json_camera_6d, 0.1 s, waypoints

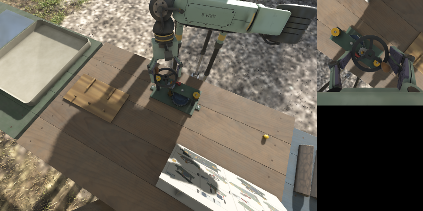R 28 -121 607, 7 68 73, -99 15 -5, 96. Base. Camera 1496, -2 -41 -91
{"arm": {"position": [0.028, -0.121, 0.607], "rotation": [0.143, 0.715, -0.684, -0.988, 0.149, -0.051], "gripper": 0.096}, "base": [0.000, 0.000, 0.000]}

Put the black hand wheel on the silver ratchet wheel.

{"arm": {"position": [0.035, -0.127, 0.628], "rotation": [0.165, 0.717, -0.677, -0.983, 0.176, -0.054], "gripper": 0.087}, "base": [0.000, 0.000, 0.000]}
